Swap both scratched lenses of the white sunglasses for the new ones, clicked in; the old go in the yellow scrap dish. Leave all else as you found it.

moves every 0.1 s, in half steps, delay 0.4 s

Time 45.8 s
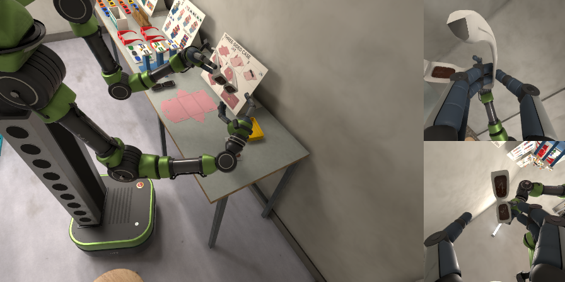C551 R528652419487479597418557502079t500451645i512547646m488547646e434683366 L508636444566490426446425462000t500507644i512492646m488492646e403689479

L500616519548498507500
L500616519548498507500
L500616519549498506500
L501614517551498507500
L501616517549496508500
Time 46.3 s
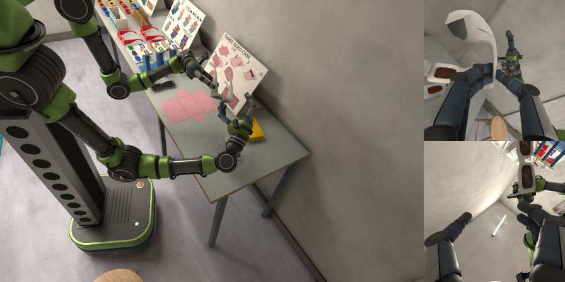C551 R528652419487479597418557501079t500451645i512547646m488547646e435683365 L509661448568517428450439438000t500507644i512492646m488492646e400690479

L501616517548496507500
L501616517548496507500
L499616516548498507500
L499616516549498506500
L501616517548498507500
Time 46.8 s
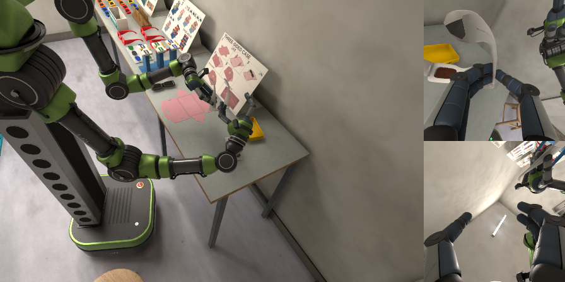C551 R528652419487479597418557501079t500451645i512547646m488547646e435683365 L509685452567543440454460420000t500507644i512492646m488492646e399690479

L500612514546498506500
L500608512539498506500
L499598509528498504500
L498588506518498502500
L498572503
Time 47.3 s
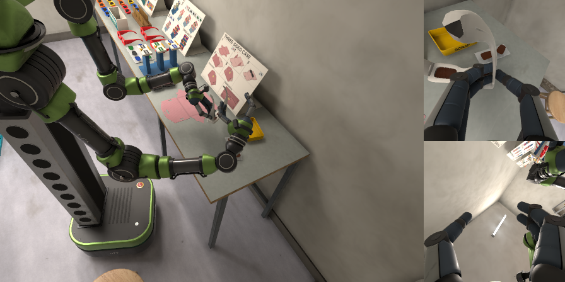C551 R528652419487479597418557501079t500451645i512547646m488547646e435683365 L510710456566563459457486411000t500507644i512492646m488492646e397690478

L497556501
L497536501
L497518501
hold
Lt500470481m500527484
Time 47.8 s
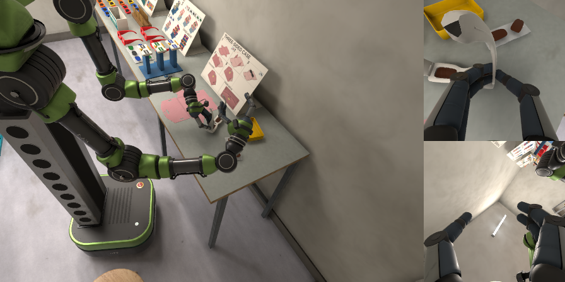C551 R528652419487479597418557501079t500451645i512547646m488547646e435683365 L510729457564571470458500409000t500507644i512492646m488492646e396690477

hold
hold
hold
R497498501
hold
R496498502
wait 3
Lt500477487i500521489m500521489
Lt500492497i500508497m500507497
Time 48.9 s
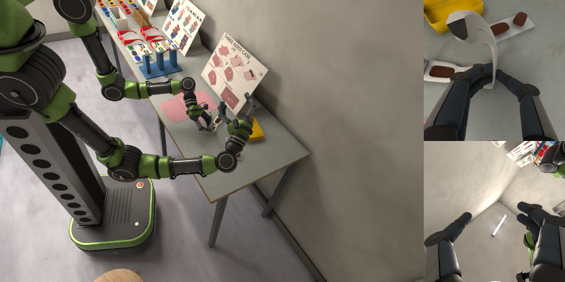C551 R528652419487479597418557501079t500451645i512547646m488547646e434683366 L510732457564571471458500409000t500507644i512493646m488492646e396690477

Lt500501500i500499500m500499500
Lt500502500i500498500m500498500
Lt500503500i500497500m500497500
Lt500504499i500497499m500497499
Lt500513500i500488500m500488500
Lt500521500i500480500m500480500
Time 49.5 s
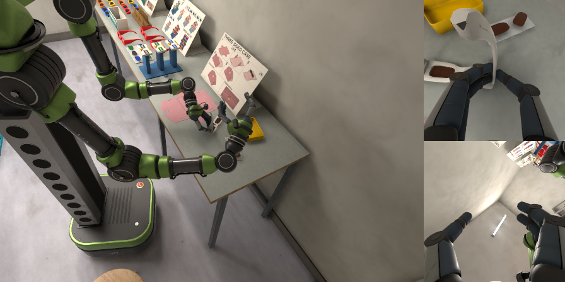C551 R528652419487479597418557501079t500451645i512547646m488547646e434683366 L510732457564571471458500409001t500509645i512491647m488491646e396690477

Lt500520501i500480500m500480501
hold
hold
hold
hold
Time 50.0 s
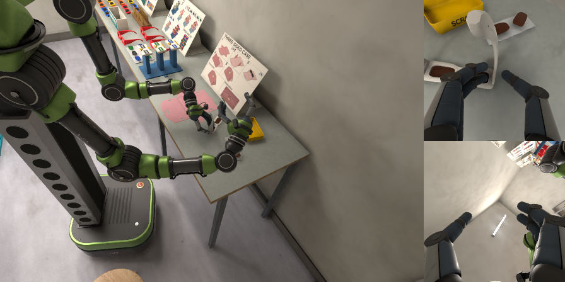C551 R528652419487479597418557501079t500451645i512547646m488547646e434683366 L510732457564571471458500409031t500525645i512477647m488477646e396690477

hold
L497498501
L491492503500502500500
L483482508500504500500
L478474512500506500500
L476470515500508500500
L477470521500510500500
L480474530504510501500
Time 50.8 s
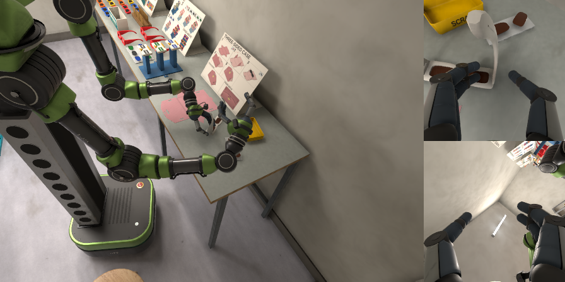C551 R528652419487479597418557501079t500451645i512547646m488547646e434683366 L510732457564571471458500409049t500534645i512467646m488467647e395690477

L498480551511512502500
L517490569518514502500
L544506567519516503500
R500498500 L563522553519516503500
L568526531515512503500
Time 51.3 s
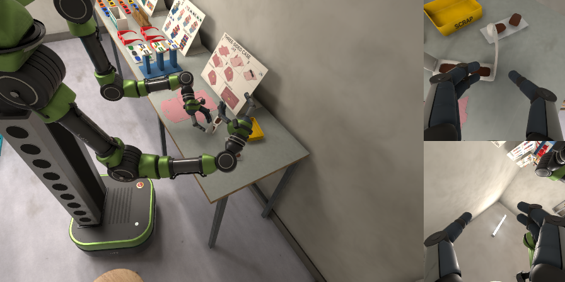C551 R528652419487479597418557501079t500451645i512547646m488547646e434683366 L505726462562571467453501412049t500534645i512467646m488467647e395691478

L558524514512510500500
L536516504
hold
hold
hold
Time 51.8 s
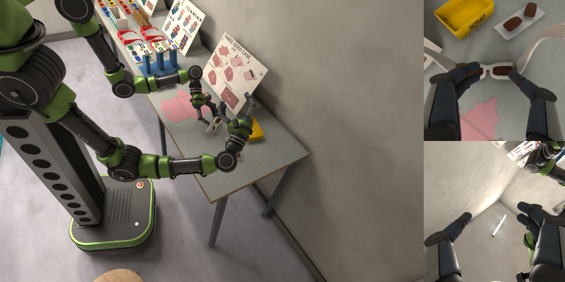C551 R528652419487479597418557501079t500451645i512547646m488547646e435683366 L514729472558575470444510417050t500534645i512467646m488467647e407688482

hold
hold
L500506500495500504500
L500512500491498506500
L502522501485498509500
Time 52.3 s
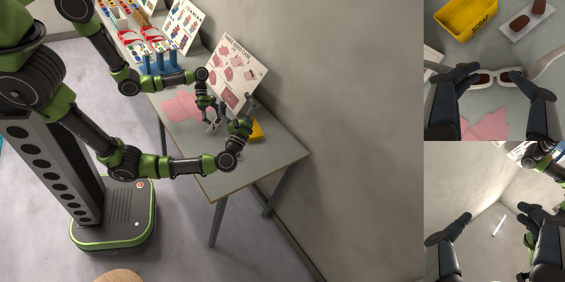C551 R528652419487479597418557501079t500451645i512547646m488547646e434683366 L518731473557576470442512419050t500534645i512467646m488467647e412687483

L501530503483498511500
L501532503486500507500
L499534502
L497534501496500502500
L496538499
L496536499
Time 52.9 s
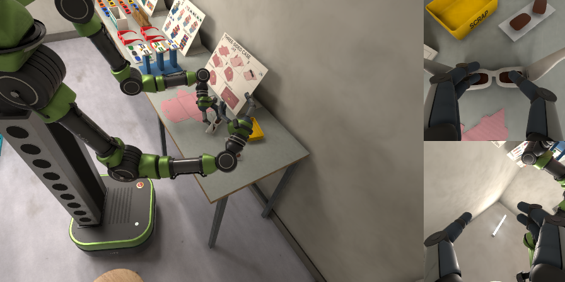C551 R528652419487479597418557501079t500451645i512547646m488547646e435683366 L519734473554577466443504418050t500534645i512467646m488467647e415686484

hold
L492532497499500504500m500497503
L492532497502500504500m500496504
L492530495506500502500m500495505
L492530495509500501500m500494505
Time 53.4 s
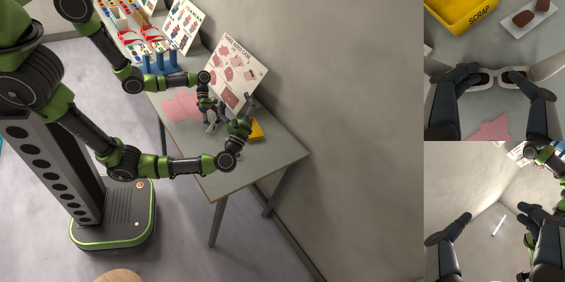C551 R527652419487479597418557502079t500451645i512547646m488547646e435682366 L519737473555575464443503418049t500534645i512467646m488469644e417685485

L492530495510500499500m500493505
L492528495510500499500m500492505
L495530497510500499500
L494530498510500499500m500494503
L494530501507500500500t500504502
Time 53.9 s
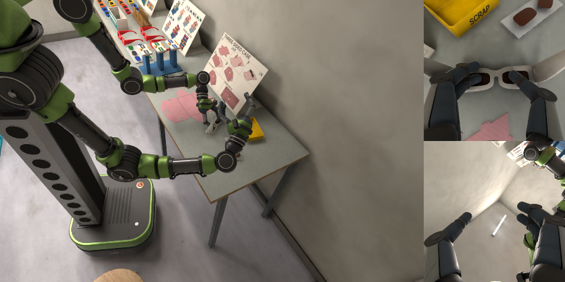C551 R528652419487479597418557502079t500451645i512547646m488547646e435682366 L519737473557576468443508418048t500534645i512467646m488470644e415685484

L494528501m500498501
L496518502503500502500t500506502m500501500
L496504502t500506502m500502499
R501500503 L492490502502500504500t500507503m500503499
L481474500499498502500m500503498
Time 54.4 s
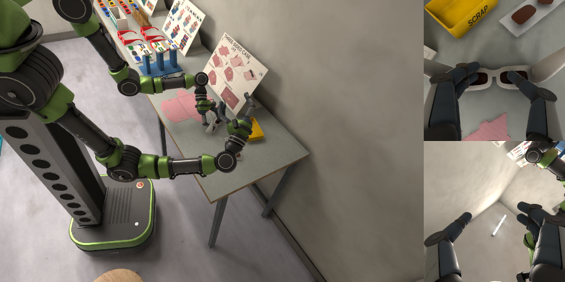C551 R528652419487479597418557502079t500451645i512547646m488547646e435682366 L519737472559576472443514419049t500531644i512467646m488463649e413686483

L456458498494496501500t500506502m500503498
L434444491491492499500t500501500
L422444470485488497500t500497498
L426454449481486497500
L449470435479484498500
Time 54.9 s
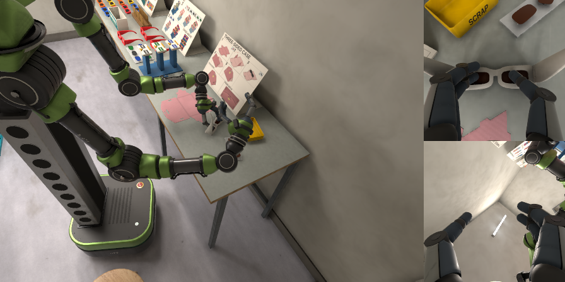C551 R529653419487479597418557501079t500451645i512547646m488547646e435683366 L518736473557577471443512419053t500536647i512467646m488465648e412687483

L473486435482486498500t500499500
L490496453
L496500473494496498500
hold
hold
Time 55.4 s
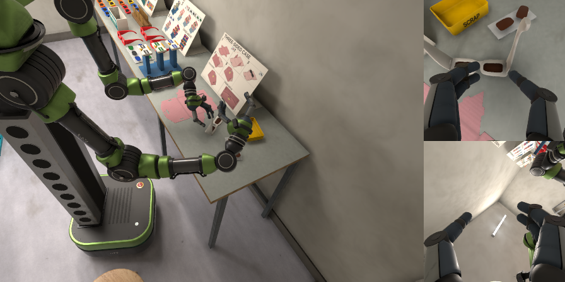C551 R528652419487479597418557501079t500451645i512547646m488547646e434683366 L505727466561573469450505414050t500535645i512467646m488467647e397690479

hold
hold
L508512496498502499500t500495500i500505500m500505500
L518524490498504499500
L526534486t500495500m500505500
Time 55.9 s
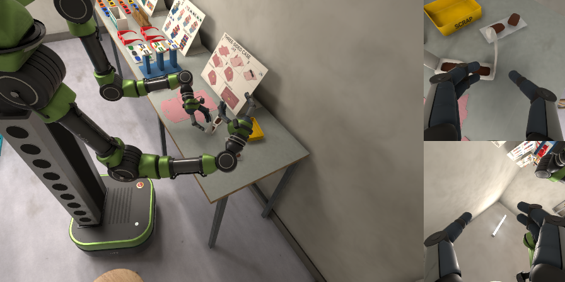C551 R528652419487479597418557501079t500451645i512547646m488547646e435683366 L505726460562571468453500411050t500534646i512467646m488467647e393691477

L527534484498504499500t500495500i500505500m500505500
L518524488500504500500t500495500i500504500m500505500
Lt500495500i500504500m500505500
Lt500495500i500504500m500505500
Lt500495500i500504500m500505500
Lt500495500i500504500m500505500
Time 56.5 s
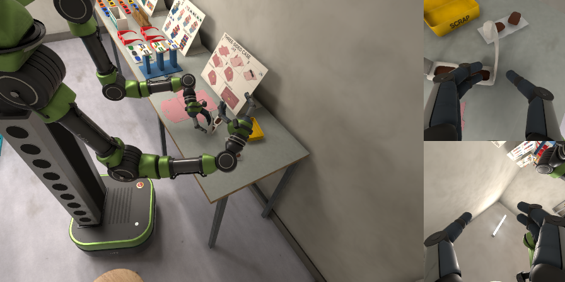C551 R528652419487479597418557501079t500451645i512547646m488547646e435683366 L508731458562571466452500412039t500529646i512472646m488472647e397690478

Lt500495500i500504500m500505500
Lt500495500i500504500m500505500
Lt500495500i500504500m500505500
Lt500495500i500504500m500505500
Lt500495500i500504500m500505500
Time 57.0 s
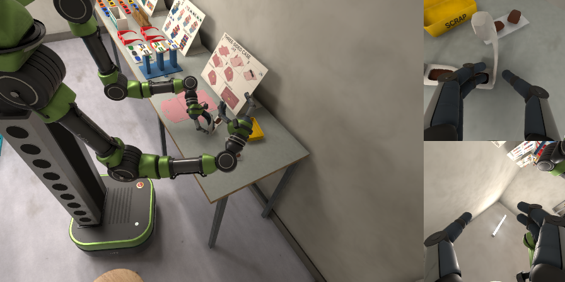C551 R528652419487479597418557501079t500451645i512547646m488547646e434683366 L509732457562571465451500413025t500521646i512478646m488480647e398690478

Lt500495500i500504500m500505500
Lt500495500i500504500m500505500
Lt500495500i500504500m500505500
Lt500494500i500504500m500505500
Lt500499500i500504501m500501500
